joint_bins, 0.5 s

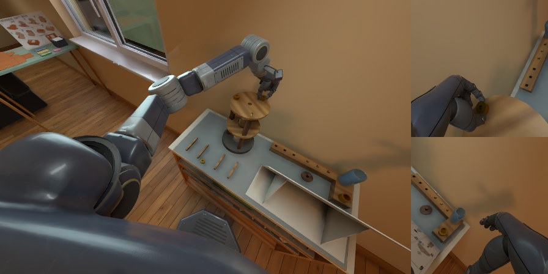R joints 86 57 -37 83 61 -96 -30, 392 -572 301, 0 0 -100, 100 0 0, 96, tips 15 -12 123, 21 106 124, 4 106 125, -13 107 122, -28 104 102. L joints 8 84 -66 51 72 -67 -4, 662 -17 323, 0 0 -100, -74 68 0, 9, tips 9 -29 124, 21 -62 126, 6 -45 69, -10 -42 62, -22 -41 56. Torso joints 653. Base. Head 23 55. Camera 100 26 723, 53 23 -82, 39 -92 0

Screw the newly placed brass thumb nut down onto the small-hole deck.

128 128 128 128 128 128 128 255 128 128 128 128 128 128 128 128 128 128 128 128 128 128 128 128 128 128 128 128 128 128 5 120 135 130 135 122 130 128 128 128 128 128 128 128 128 128 128 128 128 128 128 128
